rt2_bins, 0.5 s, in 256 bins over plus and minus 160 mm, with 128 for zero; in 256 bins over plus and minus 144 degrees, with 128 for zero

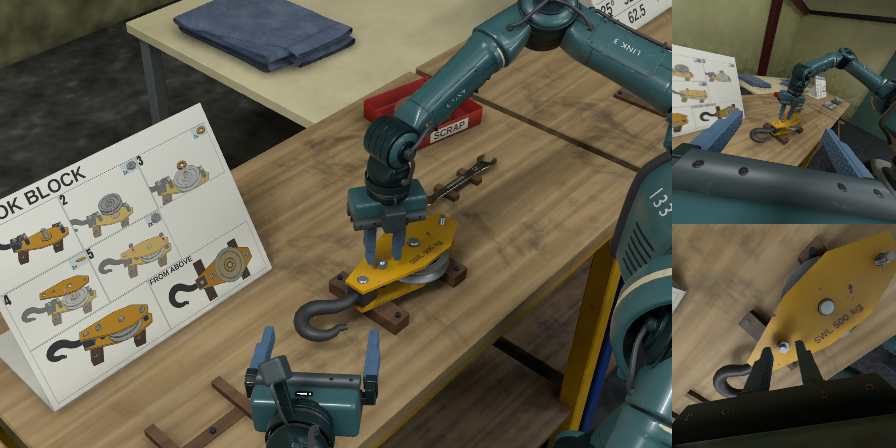R 492 -29 98, 2 0 -100, -78 -62 -2, 32. L 438 320 261, 28 -96 -7, -95 -29 7, 110. Base. Camera 140 946 996, 31 -71 -63, -91 -40 0

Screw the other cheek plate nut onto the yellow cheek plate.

0 144 81 140 127 128 160 181 128 128 128 128 128 128 0 128 128 128
